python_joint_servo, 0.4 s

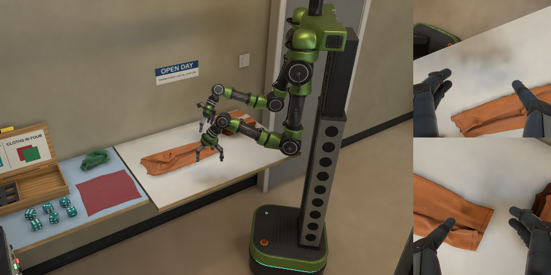R joints -7 8 99 30 -80 113, 571 -119 915, 20 -9 -98, -31 -95 2, 95, tips 0 -57 145, 12 55 147, -12 55 147. L joints -4 -6 116 -14 -72 -158, 479 220 914, 0 0 -100, 95 31 0, 108, tips 0 63 146, 12 -62 147, -12 -62 147. Torso joints 694. Base. Camera 177 1736 1981, 18 -84 -52, -98 -20 -1
right.servo_j([-0.126, 0.137, 1.736, 0.529, -1.400, 1.964])
right.gripper.move(0.095)
right.move_thumb(0.000, -0.057, 0.145)
right.move_index(0.012, 0.055, 0.147)
right.move_middle(-0.012, 0.055, 0.147)
left.servo_j([-0.067, -0.112, 2.025, -0.252, -1.260, -2.766])
left.gripper.move(0.108)
left.move_thumb(0.000, 0.063, 0.146)
left.move_index(0.012, -0.062, 0.147)
left.move_middle(-0.012, -0.062, 0.147)
torso.move(0.694)
base.move(0.000, 0.000, 0.000)

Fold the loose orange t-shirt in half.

right.servo_j([-0.087, 0.161, 1.686, 0.541, -1.391, 2.200])
right.gripper.move(0.096)
right.move_index(0.012, 0.056, 0.147)
right.move_middle(-0.012, 0.056, 0.147)
left.gripper.move(0.109)
left.move_thumb(0.000, 0.064, 0.146)
